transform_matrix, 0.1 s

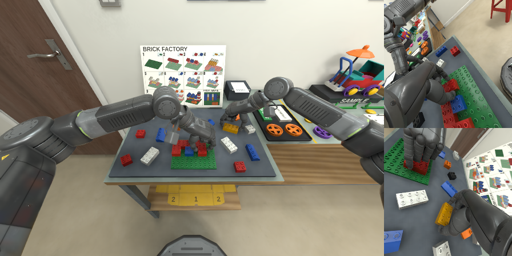R 582 -174 34, 0 0 -100, 37 93 0, 42, tips 15 7 124, 15 86 125, 6 44 74, -10 41 66, -21 39 60. L 457 -39 45, 0 0 -100, -3 100 0, 19, tips 15 -24 124, 15 -70 125, 7 -45 63, -10 -43 56, -22 -42 51. Base. Head 0 34. Camera 186 -1 434, 69 0 -72, 0 -100 0
right matrix: -0.928 0.372 -0.002 0.582 0.372 0.928 0.002 -0.174 0.002 0.001 -1.000 0.034; gripper: 0.042; thumb: 0.015 0.007 0.124; index: 0.015 0.086 0.125; middle: 0.006 0.044 0.074; ring: -0.010 0.041 0.066; little: -0.021 0.039 0.060
left matrix: -0.999 -0.035 0.004 0.457 -0.035 0.999 -0.003 -0.039 -0.004 -0.003 -1.000 0.045; gripper: 0.019; thumb: 0.015 -0.024 0.124; index: 0.015 -0.070 0.125; middle: 0.007 -0.045 0.063; ring: -0.010 -0.043 0.056; little: -0.022 -0.042 0.051
base: 0.000 0.000 0.000
head: -0.002 0.595

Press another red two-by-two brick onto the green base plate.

right matrix: -0.928 0.372 -0.002 0.582 0.372 0.928 0.001 -0.175 0.002 0.000 -1.000 0.032; gripper: 0.037; thumb: 0.015 0.010 0.124; index: 0.015 0.083 0.125; ring: -0.010 0.040 0.065
left matrix: -0.999 -0.035 0.004 0.468 -0.035 0.999 -0.003 -0.026 -0.004 -0.003 -1.000 0.066; gripper: 0.020; thumb: 0.015 -0.022 0.124; index: 0.015 -0.071 0.125; middle: 0.007 -0.044 0.065; ring: -0.010 -0.043 0.057
